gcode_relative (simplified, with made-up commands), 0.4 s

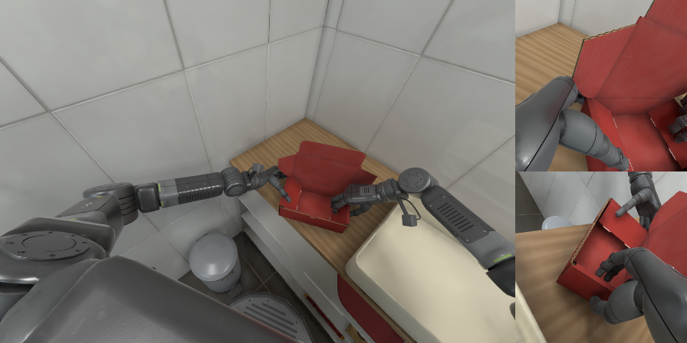R 477 -124 842, 0 4 -100, -7 100 4, 32, tips 16 35 123, 24 82 125, 6 83 125, -10 41 63, -21 39 57. L 496 79 859, 6 -84 -54, -100 -8 2, 96, tips 21 10 123, 21 -97 126, 4 -106 125, -12 -107 122, -28 -105 102. Base. Head 22 50. Camera 66 29 1449, 59 24 -77, 38 -93 0

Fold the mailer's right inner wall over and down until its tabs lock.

T1 G91 G1 X0.0 Y-0.6 Z2.2 A4.9 B0.5 C0.1 S28.9
T2 G91 G1 X0.0 Y0.0 Z0.0 A0.0 B0.0 C0.0 S94.2
